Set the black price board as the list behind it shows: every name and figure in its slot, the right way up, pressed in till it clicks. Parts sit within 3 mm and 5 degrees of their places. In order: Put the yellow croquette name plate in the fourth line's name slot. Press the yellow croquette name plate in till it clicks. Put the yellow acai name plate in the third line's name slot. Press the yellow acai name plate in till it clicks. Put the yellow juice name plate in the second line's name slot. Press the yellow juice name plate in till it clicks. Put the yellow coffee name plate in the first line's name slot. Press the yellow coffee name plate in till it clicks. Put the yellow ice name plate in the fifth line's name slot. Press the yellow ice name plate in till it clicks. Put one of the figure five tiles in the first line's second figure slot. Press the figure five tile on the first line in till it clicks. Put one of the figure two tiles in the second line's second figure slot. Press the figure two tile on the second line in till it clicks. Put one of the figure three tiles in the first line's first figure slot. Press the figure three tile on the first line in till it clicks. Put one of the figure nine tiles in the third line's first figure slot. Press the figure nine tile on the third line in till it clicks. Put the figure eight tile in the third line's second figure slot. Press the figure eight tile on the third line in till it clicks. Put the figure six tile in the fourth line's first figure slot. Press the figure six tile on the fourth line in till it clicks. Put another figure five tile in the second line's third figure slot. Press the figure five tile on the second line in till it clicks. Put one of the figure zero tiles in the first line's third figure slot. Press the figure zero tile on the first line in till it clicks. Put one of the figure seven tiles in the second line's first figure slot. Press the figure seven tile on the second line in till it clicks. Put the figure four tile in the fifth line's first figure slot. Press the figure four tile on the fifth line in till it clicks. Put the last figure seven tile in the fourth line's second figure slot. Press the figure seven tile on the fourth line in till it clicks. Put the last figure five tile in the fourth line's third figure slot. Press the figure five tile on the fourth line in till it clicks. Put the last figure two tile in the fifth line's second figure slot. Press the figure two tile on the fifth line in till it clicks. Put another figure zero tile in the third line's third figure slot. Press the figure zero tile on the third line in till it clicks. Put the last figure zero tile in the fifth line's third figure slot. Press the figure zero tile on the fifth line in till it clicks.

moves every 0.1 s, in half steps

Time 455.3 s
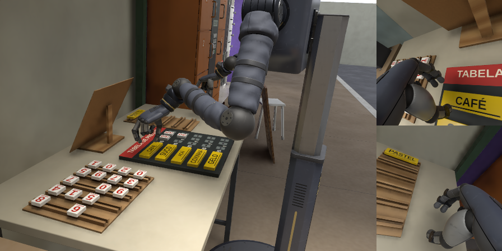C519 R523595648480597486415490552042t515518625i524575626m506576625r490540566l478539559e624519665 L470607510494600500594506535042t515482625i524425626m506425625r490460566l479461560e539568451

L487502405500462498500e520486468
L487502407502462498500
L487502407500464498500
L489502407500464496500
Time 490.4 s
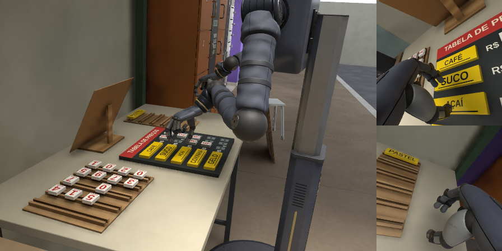C519 R523595648480597486415490552042t515518625i524575626m506576625r490540566l478539559e624519665 L498607514492598484598511515042t516482624i523424625m506425625r490460566l479461559e546566446

L437500409506466500500e495472456
L437502407506464502500e495472458
L437502407506464502500e493474464
L437500407506464502500e494476470
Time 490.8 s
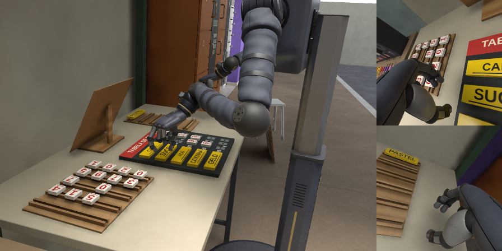C519 R523595648480597486415490552042t515518625i524575626m506576625r490540566l478539559e624519665 L484607493496599488591509541042t515482624i523424625m506425625r490460566l478461560e545560437

L437500407504464500500e494478476
L437500407504464500500e491482483
L437502407506464502500e491486485
L437502407506464502500e487490489
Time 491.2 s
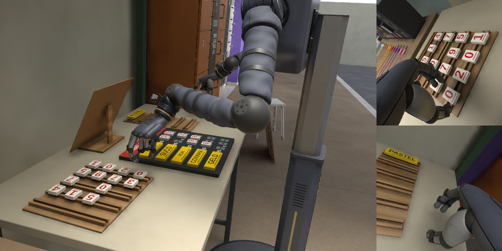C519 R523595648480597486415490552042t515518625i524575626m506576625r490540566l478539559e624519665 L470608473498600491576507565042t515482624i523424625m506425625r490460566l478461560e543556432

L437500407504464502500e484492495
L437500407504466502500e478494500
L437500409506466502500e472496504
L437500409506464502500e467498509
